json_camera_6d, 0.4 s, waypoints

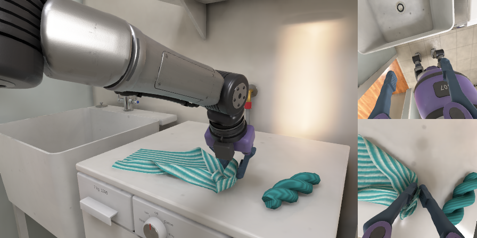R 124 112 538, 25 75 61, 86 11 -49, 2. L -563 -148 729, 2 97 24, 81 13 -58, 100. Camera 273, -2 -97 -24
{"right": {"position": [0.124, 0.112, 0.538], "rotation": [0.435, -0.649, 0.624, 0.863, 0.105, -0.493], "gripper": 0.002}, "left": {"position": [-0.563, -0.148, 0.729], "rotation": [0.589, -0.209, 0.781, 0.808, 0.126, -0.576], "gripper": 0.100}}

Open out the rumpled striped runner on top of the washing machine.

{"right": {"position": [0.124, 0.112, 0.538], "rotation": [0.434, -0.649, 0.624, 0.864, 0.104, -0.492], "gripper": 0.039}, "left": {"position": [-0.563, -0.148, 0.729], "rotation": [0.589, -0.208, 0.781, 0.808, 0.125, -0.576], "gripper": 0.100}}
